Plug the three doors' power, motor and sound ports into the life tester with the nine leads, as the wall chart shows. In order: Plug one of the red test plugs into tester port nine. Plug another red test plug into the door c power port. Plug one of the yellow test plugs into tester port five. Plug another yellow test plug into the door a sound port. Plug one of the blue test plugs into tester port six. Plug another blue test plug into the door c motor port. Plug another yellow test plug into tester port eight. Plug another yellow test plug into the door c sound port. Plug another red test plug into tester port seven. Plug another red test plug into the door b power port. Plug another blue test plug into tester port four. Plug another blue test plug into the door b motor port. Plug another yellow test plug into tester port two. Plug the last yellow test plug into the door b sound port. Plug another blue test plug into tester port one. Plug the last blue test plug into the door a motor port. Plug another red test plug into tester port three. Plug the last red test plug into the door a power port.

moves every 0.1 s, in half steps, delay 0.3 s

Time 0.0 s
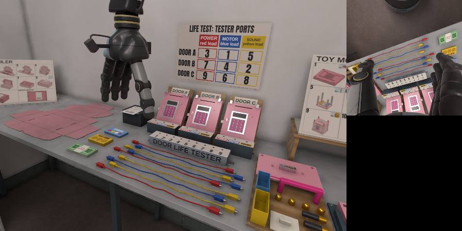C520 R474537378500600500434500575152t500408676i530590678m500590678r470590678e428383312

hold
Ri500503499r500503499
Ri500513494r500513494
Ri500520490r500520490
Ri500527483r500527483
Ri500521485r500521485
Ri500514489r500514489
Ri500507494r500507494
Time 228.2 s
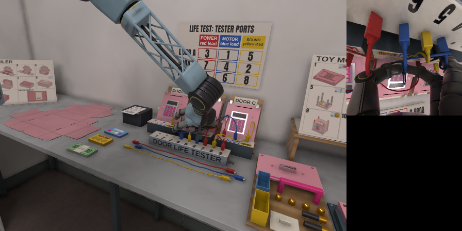C520 R531582446504569572401495510005t500484658i530594676m500512660r470594676e441457394

R500514503
R500516503
R498516501
R498516501
R498516501
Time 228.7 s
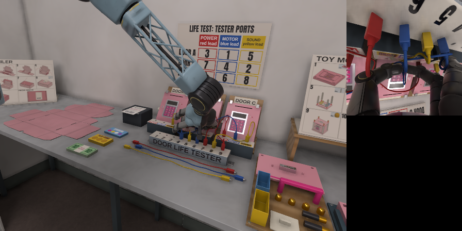C520 R531583447504569572401495510004t500484658i530595676m500512660r470594676e442458394

R500518500
hold
R500516500
hold
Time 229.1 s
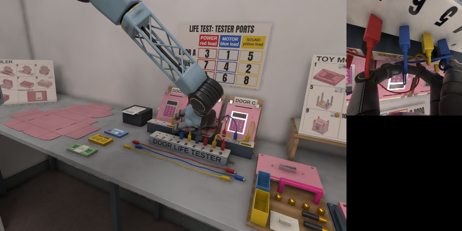C520 R531583447504569572401495510004t500484658i530595676m500512660r470594676e442458394

R498510501
R498506501
hold
hold
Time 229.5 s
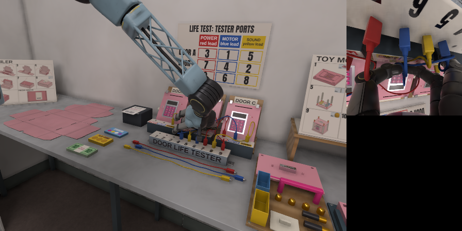C520 R531584446504569572401495510004t500484658i530595676m500512660r470594676e442458394

R500500500
R502496499
hold
Rt500515490i500499501m500476484
Rt500516490m500475483
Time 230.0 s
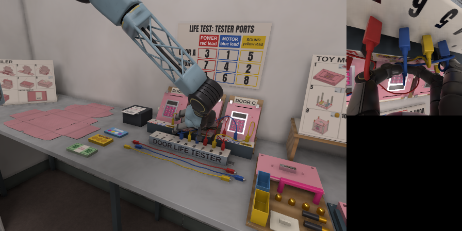C520 R531583446504569572401495510004t500484658i530595676m500512661r470594676e442458394

Rt500517489m500474482
hold
Ri500501500
Rt500511493i500508496m500482488r500508496
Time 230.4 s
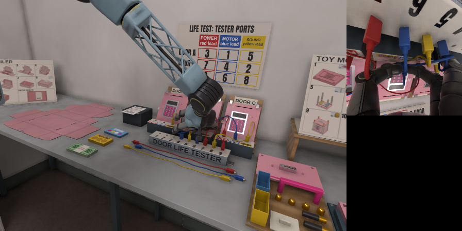C520 R531583446504569572401495510004t500485658i530595676m500512661r470594676e442458394

R500500500t500501498i500517491m500496495r500517491
Rt500493501i500522486m500507499r500523486e497508502
R500502500t500492500i500521485m500509499r500520486
Rt500492500i500515488m500510501r500515489
R500500500t500496499i500508493m500505500
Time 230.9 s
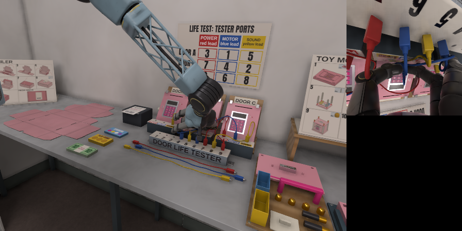C520 R531583447504569572401495510005t500484658i530607670m500512660r470606671e441458394

R501492494i500503498m500501500
R500484490
R501474484496500501500
R500468480488500501500
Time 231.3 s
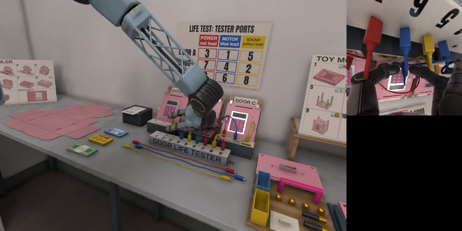C520 R531583446504569572401496510021t500477658i530624657m500522660r470624658e441458394

R504468482478498501500
R508474487470498503500
R510482493465498504500e480488500
R511486494461498502500e478502504
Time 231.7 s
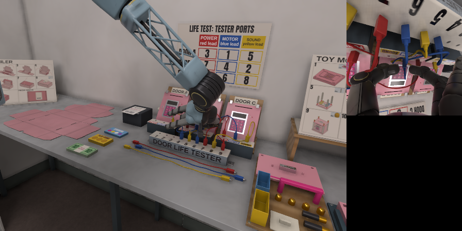C520 R531578443504573568401496510021t500477657i530625657m500521660r470624657e439452393

R511488494458498501500e480512507
R512486496460498503500e486520508
R510486497460500503500
R510484497461500502500
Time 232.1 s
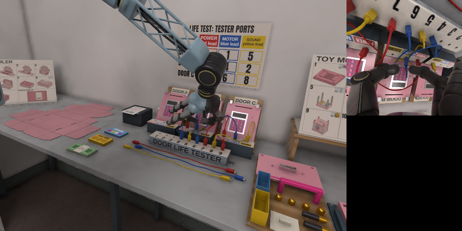C520 R533574441502588548401496510021t500477657i530625657m500521660r470624657e435451394

R508468497468500501500
R506456495478500501500
R505458496488500501500
R503468500
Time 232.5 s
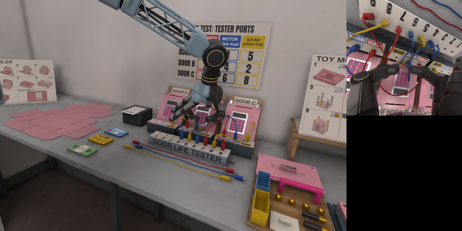C520 R535571439500598522401497510021t500477657i530625657m500521660r470624657e434456395

R502482499
R500492500
hold
R500500500
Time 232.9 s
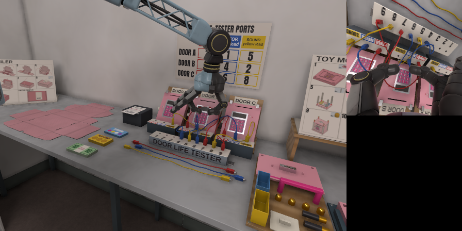C520 R536563439499599515401497510021t500477657i530625657m500521660r470624657e434454395

hold
hold
R498500501504498499500
R497502502509498498500
R492506503516498498500
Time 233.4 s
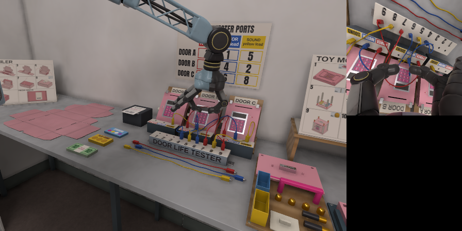C520 R536562439499599515401497510021t500477657i530625657m500521660r470624657e433454395

R489508506523498497500
R488512507529496495500
R488512507532496496500
R488512507532496496500e507478492
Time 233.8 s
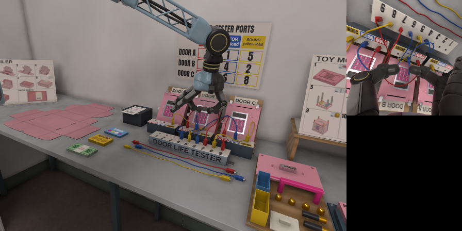C520 R535563440500597523400498509021t500477657i530625657m500521660r470624657e433450394

R489514508532496496500
R489520508532496496500
R492524506528496497500
R494522502520496497500
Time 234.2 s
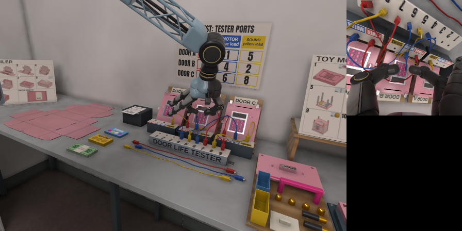C520 R532566442502590544400499505021t500477657i530625657m500521660r470624657e433445392

R495518504513498498500
R498510501507500500500
R499504498
hold
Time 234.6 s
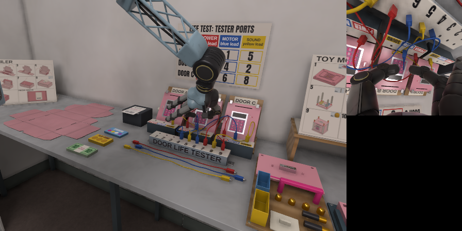C520 R530571444502580559400501503021t500477657i530625657m500521660r470624657e437446392

hold
hold
hold
R499512506
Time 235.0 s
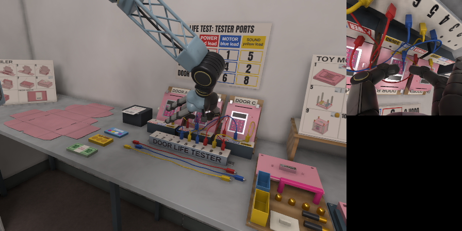C520 R530571444502579561400501503021t500477657i530625657m500521660r470624657e437446392

R501526512
R501532514
R500530513
R500530513
R501530512
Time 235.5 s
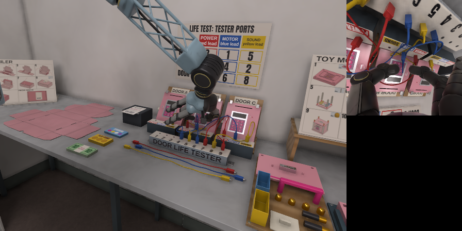C520 R530575446502579561400501503021t500477657i530625657m500521660r470624657e438449393

R500518507
hold
hold
hold
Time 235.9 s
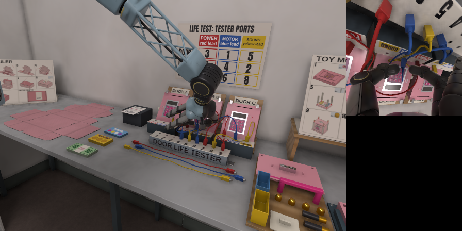C520 R530582448502579561400501503021t500477657i530625657m500521660r470624657e439454394

hold
Rt500501500
R500500500t500504500m500497500
R500502500t500505500m500496500
Rm500496500
Rt500504500m500496500
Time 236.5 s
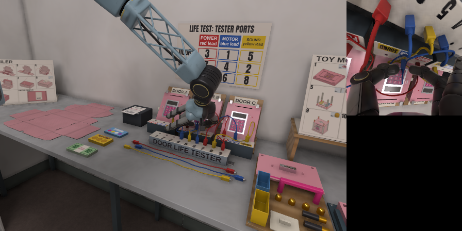C520 R530582448502579561400501503020t500477657i530625657m500521660r470624657e439454394

Rt500498500m500496500
Rm500496500
Rm500495500
Rt500503499m500497498
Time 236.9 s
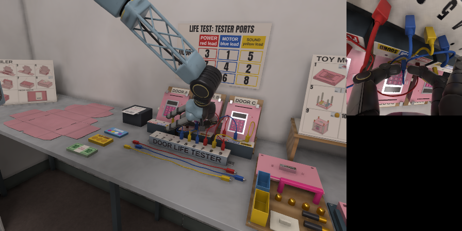C520 R530582448502579561400501503011t500482658i530625657m500516660r470624657e439454394

Rt500510496i500496503m500488493r500495504
Rt500516492i500493506m500480487r500493506
Rt500516492i500493506m500478486r500492506
Rt500515492i500492506m500478486r500492506
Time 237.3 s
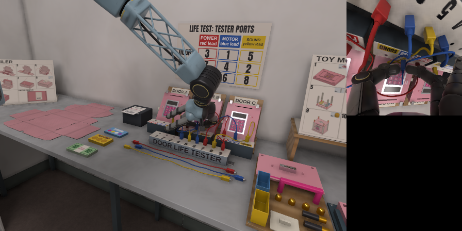C520 R530582448502579561400501503009t500480657i530625657m500512659r470624657e439454394

Ri500492506r500492506
R500496500t500515491i500492506m500477485r500492505
R500494500i500492505r500492505
R500490500i500492505r500492505e496500501
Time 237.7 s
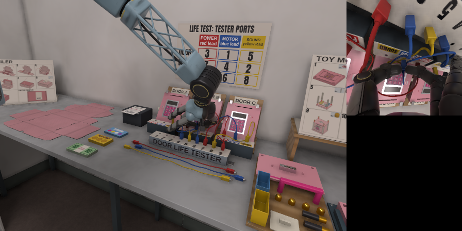C520 R530582448502579561400501503006t500483657i530615665m500512659r470615665e439454394

R500486497i500493504r500492505
R500484497t500516491i500493504m500476485r500492505
R500482497r500493503
R499486498
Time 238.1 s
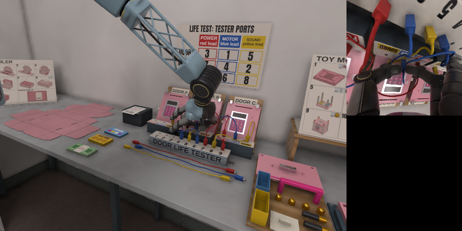C520 R530582449502579561400501503005t500483658i530606671m500512659r470605671e439454394

R498486501i500497501r500497501
R498488501
R500494500i500497501r500498501
Ri500497501
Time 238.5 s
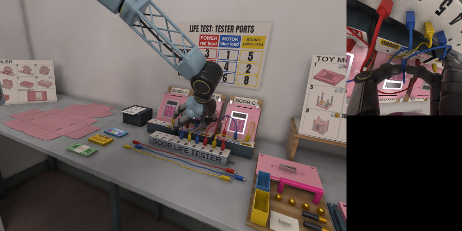C520 R530578448502579561400501503005t500483657i530600674m500512659r470596675e438451393

hold
hold
R500508500504500505500
R501516502504500509500
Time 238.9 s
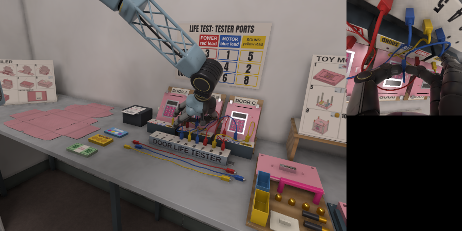C520 R530577448502579561400501503005t500484657i530595676m500512659r470595676e438451393

R503516500
R502510499
R500504497
R504502495
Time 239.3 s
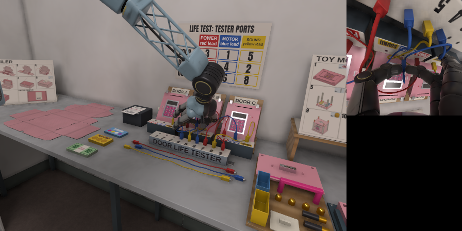C520 R531579449499578562400497503005t500484657i530595676m500512659r470595676e441452393

R507500492
R507500490
R510500490
R508500491
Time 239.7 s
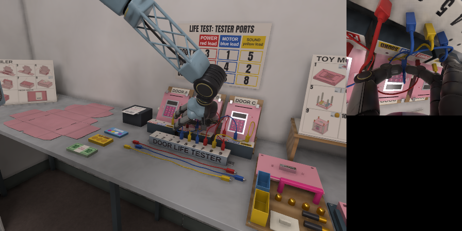C520 R531580448499578562400497503005t500484657i530595676m500512659r470595676e442453393

hold
R502498499
R497496502
R494494505
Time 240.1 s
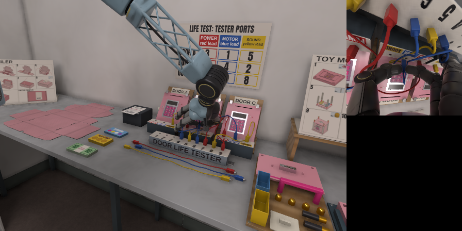C520 R532580446499578562400497503005t500484657i530595676m500512659r470595676e443453392

R492494509
R492494509
R494496505
R497498502
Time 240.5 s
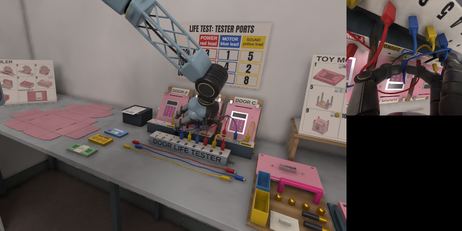C520 R531579447499578562400497503005t500484657i530595676m500512659r470595676e443452392

hold
hold
hold
R498502501499500496500
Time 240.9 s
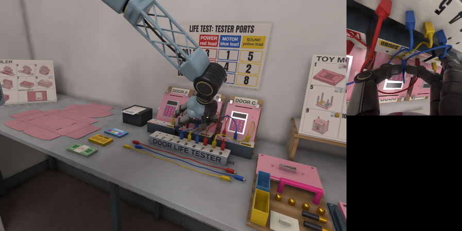C520 R531579448499578562400497503005t500484657i530595676m500512659r470595676e442452392

R498504504500500493500e480510507
R497506502501500494500
R502506499
R505504496
R506500498
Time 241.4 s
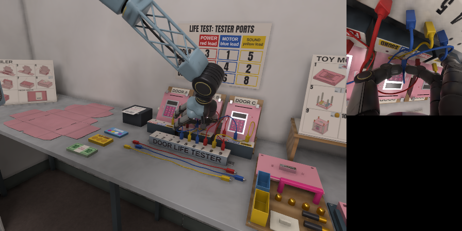C520 R530579449502578562400500503005t500484657i530595676m500512659r470595676e439453393

R508498497
R512498493
R514500492
R514500492
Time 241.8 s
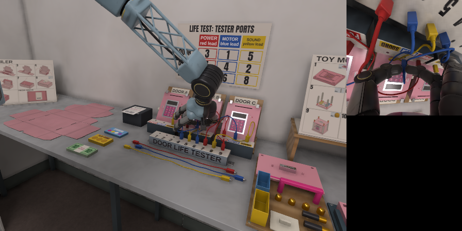C520 R531580449502578562400500503005t500484657i530595676m500512659r470595676e440454393

R514500492
R512498493
R509498496
hold
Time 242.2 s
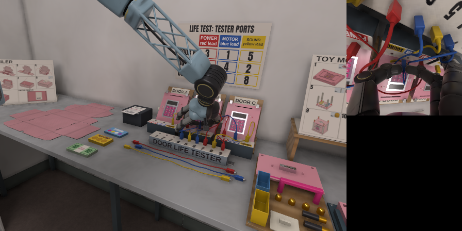C520 R534580447502578562400500503005t500484657i530595676m500512659r470595676e443454393

hold
hold
R502496499
R502494496
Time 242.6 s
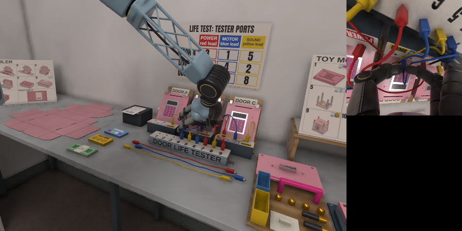C520 R536580446502578562400500503005t500484657i530595676m500512659r470595676e443454393

R500490497
R496492501
R486494505
R480498507
R480500507
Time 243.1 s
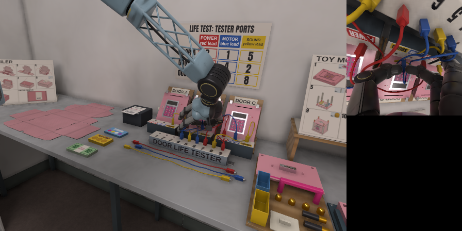C520 R536579446502578563400500503005t500484657i530595676m500512659r470595676e443453392

R482502506
R490502503
R496500501
hold
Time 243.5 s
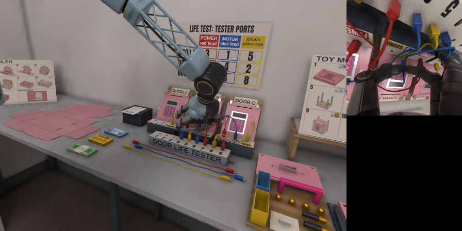C520 R532578448502578562400500503005t500484657i530595676m500512659r470595676e440452393

R498500501
hold
hold
hold
hold
